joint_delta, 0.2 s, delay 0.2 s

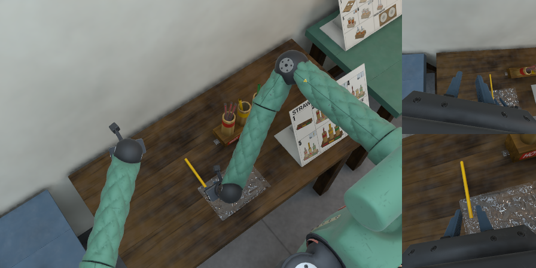R joints 91 1 -131 111 -137 71 133, 598 137 83, 54 -2 -84, -4 -100 0, 32. L joints 99 71 -96 117 -104 61 32, 771 379 444, 52 -17 -84, -31 -95 0, 32. Torso joints 846. Base. Camera 27 617 1876, 39 -29 -87, -60 -80 0

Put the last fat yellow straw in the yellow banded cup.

R457486481444480486507500 L500500500500499500500500
